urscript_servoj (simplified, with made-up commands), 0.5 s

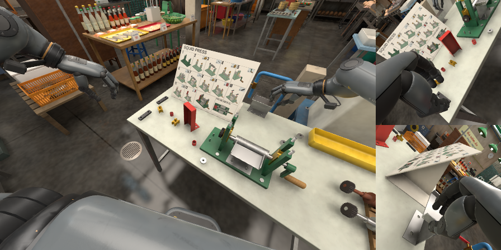R joints 69 70 -64 70 138 -54 -70, 693 -277 920, 23 23 -95, 36 88 30, 22, tips 16 28 124, 25 66 124, 6 66 125, -13 40 66. L joints -40 86 63 121 122 -79 -29, 402 390 1040, 0 0 -100, -64 77 0, 32, tips 16 -22 123, 26 -71 125, 6 -71 125, -15 -71 121. Torso joints 562. Base. Head 14 50. Camera 125 19 1312, 62 16 -77, 25 -97 0
right: servoj([1.2011, 1.2132, -1.1228, 1.2293, 2.4028, -0.9507, -1.2160])
right: rq_move(197)
right: set_thumb([0.016, 0.028, 0.124])
right: set_index([0.025, 0.066, 0.124])
right: set_middle([0.006, 0.066, 0.125])
right: set_ring([-0.013, 0.040, 0.066])
left: servoj([-0.7032, 1.4966, 1.0999, 2.1107, 2.1293, -1.3702, -0.5032])
left: rq_move(169)
left: set_thumb([0.016, -0.022, 0.123])
left: set_index([0.026, -0.071, 0.125])
left: set_middle([0.006, -0.071, 0.125])
left: set_ring([-0.015, -0.071, 0.121])
set_torso([0.562])
set_base([0.000, 0.000, 0.0000])
set_head([0.2503, 0.8754])

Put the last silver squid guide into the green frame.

right: servoj([1.1791, 1.2020, -1.1230, 1.2252, 2.4030, -0.9351, -1.2364])
right: rq_move(200)
right: set_thumb([0.016, 0.030, 0.124])
right: set_index([0.025, 0.065, 0.125])
right: set_middle([0.006, 0.065, 0.125])
right: set_ring([-0.013, 0.040, 0.067])
left: rq_move(168)
left: set_thumb([0.016, -0.023, 0.123])
left: set_index([0.026, -0.072, 0.125])
set_base([0.000, 0.000, -0.0002])
